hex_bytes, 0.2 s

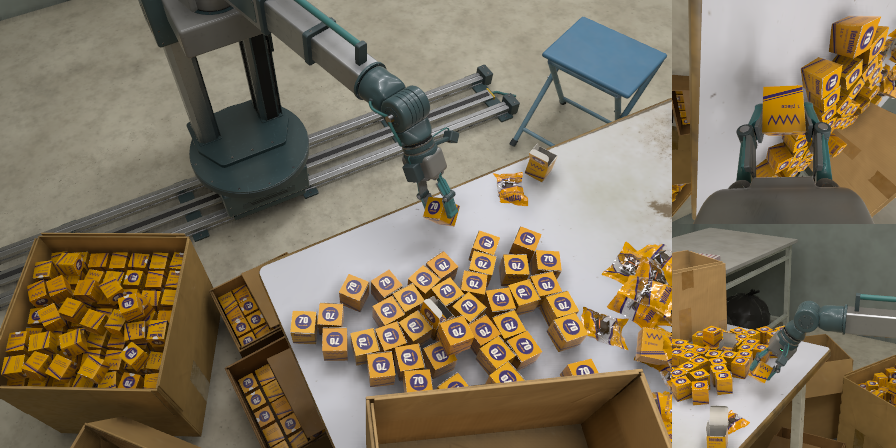R 173 989 691, 33 82 -46, 66 -55 -51, 44. Camera 1062, -4 83 55, 100 4 0

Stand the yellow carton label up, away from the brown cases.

9168848348B86BB56D8E4
